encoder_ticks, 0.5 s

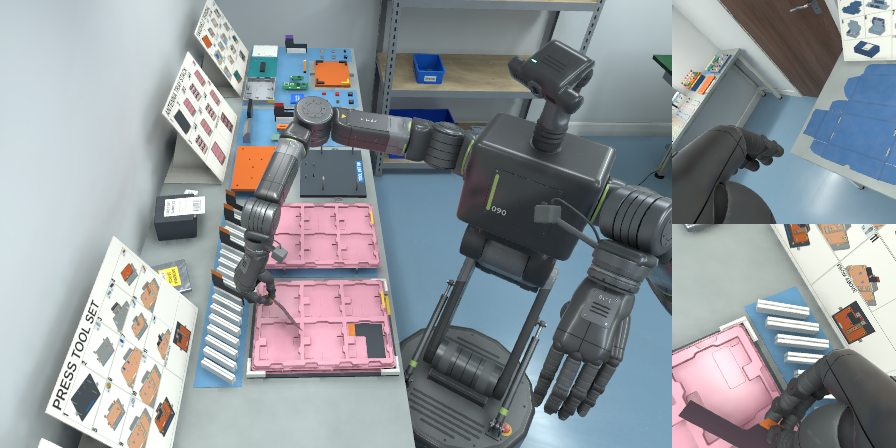R joints 111 66 -121 85 95 -64 46, 490 -423 122, -32 30 -90, 82 -39 -42, 0, tips 15 41 124, 23 51 125, 6 52 125, -10 41 57, -22 41 51. L joints 110 18 -53 56 56 -103 28, 607 165 487, 0 0 -100, -100 0 0, 96, tips 15 12 123, 21 -106 124, 4 -106 125, -13 -107 122, -28 -104 102. Torso joints 291. Base. Camera 1109 106 1095, -64 -37 -67, -53 85 4
3310,2794,673,3011,3129,1322,2576,0,15,41,124,23,51,125,6,52,125,-10,41,57,-22,41,51,3296,2251,1450,2690,2690,872,2370,96,15,12,123,21,-106,124,4,-106,125,-13,-107,122,-28,-104,102,291,0,0,2048

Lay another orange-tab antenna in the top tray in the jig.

3271,2706,657,2989,3304,1222,2844,0,17,52,119,22,45,123,5,47,122,-10,42,56,-21,41,51,3296,2251,1450,2692,2690,871,2371,96,15,12,123,21,-106,124,4,-106,125,-13,-107,122,-28,-104,102,291,0,0,2048
